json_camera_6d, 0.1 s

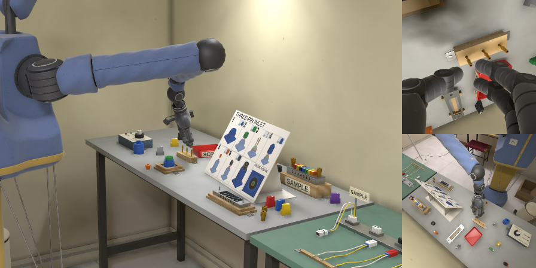R -55 31 2906, 19 77 61, -27 -55 79, 16, tips 0 -20 177, 15 18 178, -15 18 178. Camera 859, 1 -97 -25
{"arm": {"position": [-0.055, 0.031, 2.906], "rotation": [-0.943, 0.317, -0.101, -0.271, -0.553, 0.788], "gripper": 0.016, "thumb": [0.000, -0.020, 0.177], "index": [0.015, 0.018, 0.178], "middle": [-0.015, 0.018, 0.178]}}

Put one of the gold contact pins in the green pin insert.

{"arm": {"position": [-0.044, 0.034, 2.921], "rotation": [-0.933, 0.352, -0.073, -0.282, -0.591, 0.756], "gripper": 0.016, "thumb": [0.000, -0.020, 0.177], "index": [0.015, 0.019, 0.178], "middle": [-0.015, 0.019, 0.178]}}
